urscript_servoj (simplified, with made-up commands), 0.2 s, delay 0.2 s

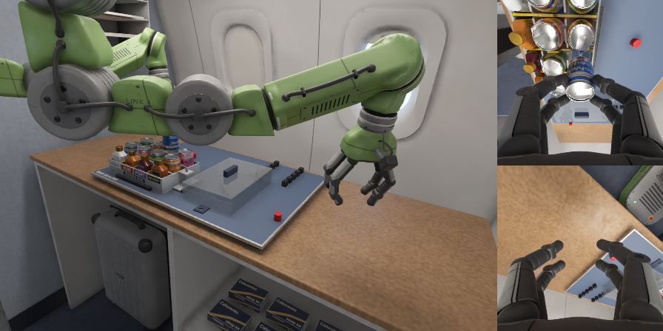R joints 52 -1 76 36 135 142 -49, 408 -540 172, 14 10 -98, -58 81 0, 50, tips 18 -33 147, 18 33 146, -18 33 146, -18 -33 147. L joints -11 -18 86 46 136 145 -41, 488 64 182, 1 -22 -97, 100 1 1, 34, tips 19 25 146, 18 -25 146, -18 -24 146, -18 24 146. Torso joints 754. Base. Camera -151 -629 435, 79 48 -38, 54 -84 5
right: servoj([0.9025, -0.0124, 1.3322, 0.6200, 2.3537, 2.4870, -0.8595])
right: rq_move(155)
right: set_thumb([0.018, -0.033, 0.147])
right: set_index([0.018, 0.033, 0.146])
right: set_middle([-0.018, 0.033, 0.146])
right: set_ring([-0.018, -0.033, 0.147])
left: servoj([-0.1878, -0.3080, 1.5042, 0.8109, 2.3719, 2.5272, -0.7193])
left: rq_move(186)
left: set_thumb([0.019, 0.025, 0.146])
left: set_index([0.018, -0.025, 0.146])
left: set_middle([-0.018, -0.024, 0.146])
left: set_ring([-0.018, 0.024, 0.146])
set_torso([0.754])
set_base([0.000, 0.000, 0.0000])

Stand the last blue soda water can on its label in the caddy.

right: rq_move(154)
right: set_index([0.018, 0.034, 0.146])
right: set_middle([-0.018, 0.034, 0.147])
right: set_ring([-0.018, -0.034, 0.147])
left: servoj([-0.1665, -0.2839, 1.4778, 0.8033, 2.4110, 2.5259, -0.7240])
left: rq_move(216)
left: set_thumb([0.018, 0.010, 0.140])
left: set_index([0.018, -0.002, 0.138])
left: set_middle([-0.018, -0.001, 0.137])
left: set_ring([-0.018, 0.000, 0.137])
set_base([0.000, 0.000, -0.0003])
